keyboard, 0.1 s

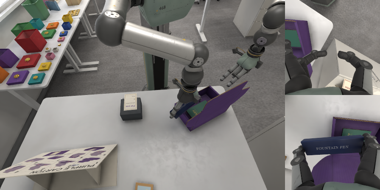R 139 627 358, 0 100 0, 80 0 60, 126, tips 0 -84 140, 23 82 142, 0 82 142, -23 81 142. L 458 619 523, 0 100 0, 90 0 44, 26, tips 0 22 129, 23 -102 129, 0 -21 130, -23 -102 129. Base. Camera 1566, -9 81 58, 99 11 0

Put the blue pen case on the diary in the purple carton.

R> d20 f4 w8 e2
